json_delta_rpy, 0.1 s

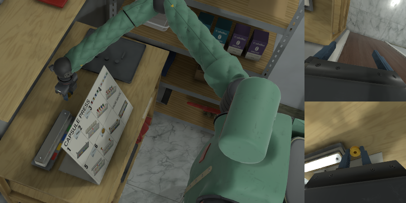R 789 -334 93, 0 0 -100, -18 -98 0, 29. L 888 231 209, 0 0 -100, 0 100 0, 110. Base. Camera 287 568 1635, 7 -54 -84, -96 -27 10

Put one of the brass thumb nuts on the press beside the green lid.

{"right": {"position": {"x": -3.0, "y": 14.0, "z": 1.2}, "rotation": {"roll": 0.0, "pitch": -0.1, "yaw": 4.0}, "grip": 0.00}}
